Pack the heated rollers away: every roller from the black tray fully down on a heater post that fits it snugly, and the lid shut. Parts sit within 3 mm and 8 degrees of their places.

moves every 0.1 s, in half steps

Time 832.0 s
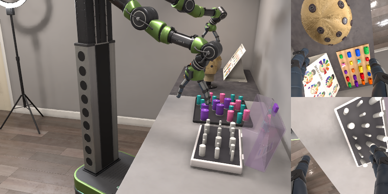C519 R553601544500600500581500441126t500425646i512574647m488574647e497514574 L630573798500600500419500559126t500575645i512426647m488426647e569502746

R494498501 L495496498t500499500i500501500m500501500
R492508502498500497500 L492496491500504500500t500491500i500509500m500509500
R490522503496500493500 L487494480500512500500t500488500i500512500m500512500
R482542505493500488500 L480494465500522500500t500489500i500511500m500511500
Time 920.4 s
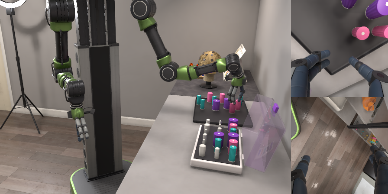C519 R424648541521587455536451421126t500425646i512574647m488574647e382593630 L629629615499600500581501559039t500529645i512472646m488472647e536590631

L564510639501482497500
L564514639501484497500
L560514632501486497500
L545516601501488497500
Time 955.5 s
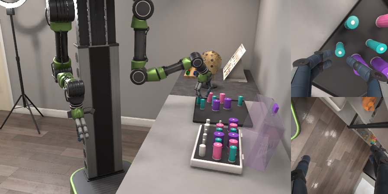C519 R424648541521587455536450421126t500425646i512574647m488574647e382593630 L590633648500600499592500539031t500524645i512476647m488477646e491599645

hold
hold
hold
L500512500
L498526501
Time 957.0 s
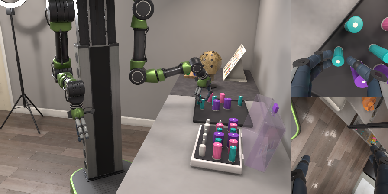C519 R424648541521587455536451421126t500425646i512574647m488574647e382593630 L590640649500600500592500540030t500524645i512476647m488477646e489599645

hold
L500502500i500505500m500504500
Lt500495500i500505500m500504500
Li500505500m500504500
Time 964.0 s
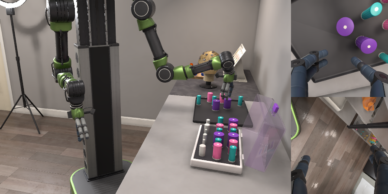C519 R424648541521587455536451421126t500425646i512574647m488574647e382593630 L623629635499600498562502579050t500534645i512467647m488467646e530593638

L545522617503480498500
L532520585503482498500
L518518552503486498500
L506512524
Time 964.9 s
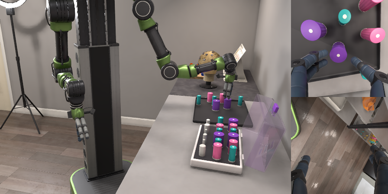C519 R424648541521587455536451421126t500425646i512574647m488574647e382593630 L629634651500600501552500586050t500534645i512467647m488467646e535592642

hold
L497498499
L496498497
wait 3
L498510501
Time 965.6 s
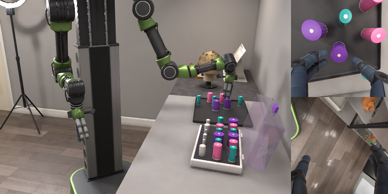C519 R424648541521587455536451421126t500425646i512574647m488574647e382593630 L629634651500600501552500586050t500534645i512467647m488467646e535592642

L498524501
L498536501
L498536501
L497526499
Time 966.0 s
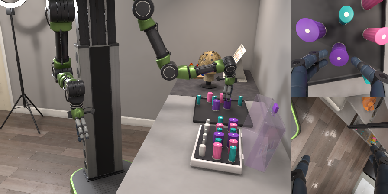C519 R424648541521587455536451421126t500425646i512574647m488574647e382593630 L629638651500600501552500586050t500534645i512467647m488467646e535592642

L497514499497498499500
hold
hold
L498498501500500500500
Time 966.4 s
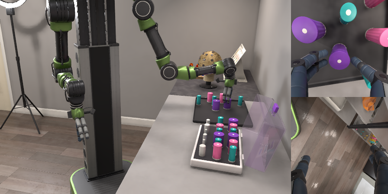C519 R424648541521587455536451421126t500425646i512574647m488574647e382593630 L629641651500600499551501586050t500534645i512467647m488467646e535592642

hold
Lt500496500i500505500m500505500
L498498501
L498500501t500495500i500505500
Lt500496500i500505500m500505500
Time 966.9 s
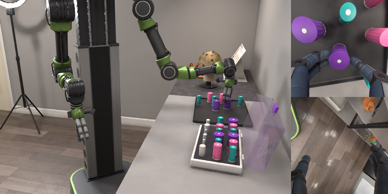C519 R424648541521587455536451421126t500425646i512574647m488574647e382593630 L629641651500600500551500586042t500530645i512471647m488471646e535592642

Lt500496500i500505500m500505500
Lt500501500i500501500m500505500
L497490502t500498500i500502500m500501500
L496474500t500492498i500505498m500504499
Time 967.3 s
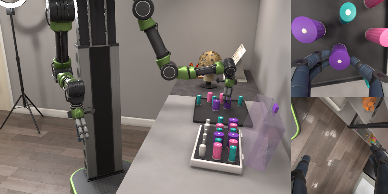C519 R424648541521587455536451421126t500425646i512574647m488574647e382593630 L629640651500600500551500586039t500529645i512473647m488474647e535592642

L487460480500504500500t500487497i500509498m500507498
L470450439500506500500t500486496i500510497m500509497
L452448401500510500500i500511497m500510497
L441450377500514500500
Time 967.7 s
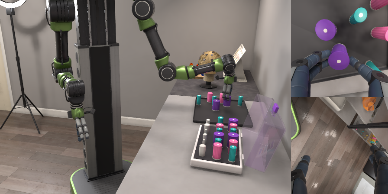C519 R424648541521587455536451421126t500425646i512574647m488574647e382593630 L626634644500600500553500585036t500527645i512473646m488474646e532593640

L436456369500516500500
L436460366500518500500
L435462367499520503500
L435462367499522503500
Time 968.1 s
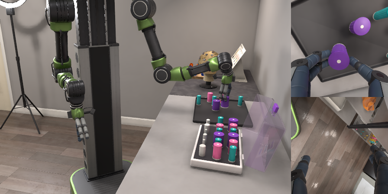C519 R424648541521587455536451421126t500425646i512574647m488574647e382593630 L615627620500600501562500578036t500527645i512473646m488474646e526595635

L435460367499522503500
L433460368499522503500
L432460366499524503500
L432462366499524503500
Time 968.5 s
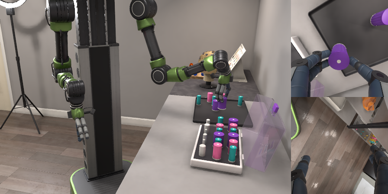C519 R424648541521587455536451421126t500425646i512574647m488574647e382593630 L606621601499600501570500571036t500527645i512473646m488474646e524595629

L432462366499524503500
L433462368499524503500
L433464368499524503500
L432468366499524503500
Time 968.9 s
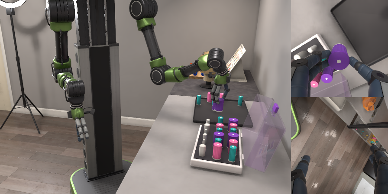C519 R424648541521587455536451421126t500425646i512574647m488574647e382593630 L594615577498600501580500560036t500527645i512473646m488474646e523593621

L434474365501524502500
L433480363500524500500
L435486362498526501500
L435492362498526501500
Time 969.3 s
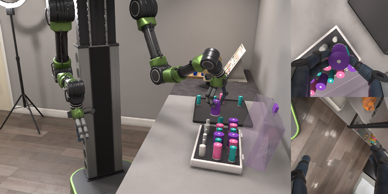C519 R424648541521587455536451421126t500425646i512574647m488574647e382593630 L584612555498600502588500548036t500527645i512473646m488474646e522590611

L435496362498524501500
L435498362497524499500
L435500362497524499500
L435502362497524499500
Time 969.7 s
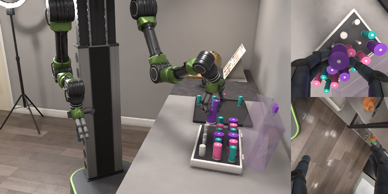C519 R424648541521587455536451421126t500425646i512574647m488574647e382593630 L575612536499600502593500537036t500527645i512473646m488474646e521585600

L435504362497524499500
L436508361497522499500
L436512361497522499500
L437516363496520500500
